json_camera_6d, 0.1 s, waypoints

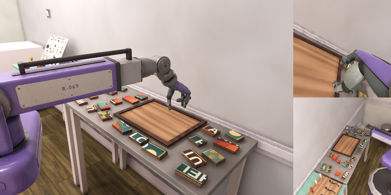R 136 36 934, -3 92 40, 89 -16 42, 56, tips 15 12 122, 24 83 123, 6 83 123, -9 32 78, -18 32 70. Base. Camera 1258, 2 -92 -40
{"arm": {"position": [0.136, 0.036, 0.934], "rotation": [-0.452, -0.368, 0.812, 0.892, -0.160, 0.424], "gripper": 0.056, "thumb": [0.015, 0.012, 0.122], "index": [0.024, 0.083, 0.123], "middle": [0.006, 0.083, 0.123], "ring": [-0.009, 0.032, 0.078], "little": [-0.018, 0.032, 0.070]}, "base": [0.000, 0.000, 0.000]}

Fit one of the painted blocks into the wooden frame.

{"arm": {"position": [0.177, 0.088, 0.899], "rotation": [-0.466, -0.363, 0.807, 0.884, -0.165, 0.437], "gripper": 0.058, "thumb": [0.015, 0.011, 0.122], "index": [0.024, 0.083, 0.123], "middle": [0.006, 0.084, 0.123], "ring": [-0.009, 0.032, 0.077], "little": [-0.018, 0.032, 0.071]}, "base": [0.000, 0.000, 0.000]}
